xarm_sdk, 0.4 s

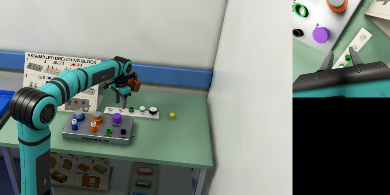R 558 -380 910, 0 0 -100, 86 50 0, 47. Base. Camera -713 -251 1845, 80 -17 -57, -16 -98 5
arm.set_servo_cartesian([558.0, -379.8, 909.7, 179.9, -0.1, 120.3])
arm.set_gripper_position(363)
base.move(0.0, 0.0, 0.0)

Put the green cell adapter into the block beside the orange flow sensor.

arm.set_servo_cartesian([612.2, -443.3, 865.8, 179.9, 0.2, 120.2])
base.move(0.0, -0.1, 0.0)
